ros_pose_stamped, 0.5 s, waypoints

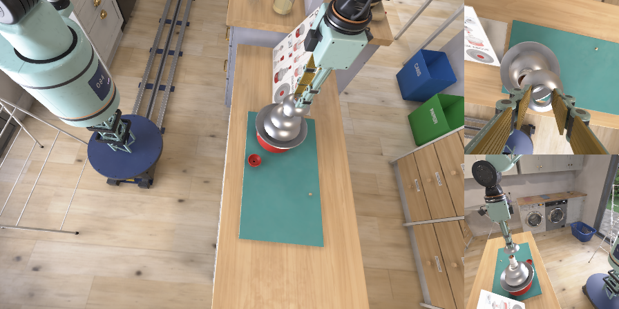R 901 -142 354, 0 -2 -100, 6 -100 2, 40. Base. Camera 677 -598 884, 4 40 -92, 99 8 8
pose: {position: {x: 0.9007, y: -0.1417, z: 0.3544}, orientation: {x: 1.000, y: 0.031, z: 0.000, w: 0.008}}
gripper: {position: 0.0402}
base: {forward: 0.0000, left: 0.0000, turn_left: 0.000}

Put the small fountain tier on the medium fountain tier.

pose: {position: {x: 0.9085, y: -0.1005, z: 0.3499}, orientation: {x: 1.000, y: 0.031, z: 0.000, w: 0.002}}
gripper: {position: 0.0009}
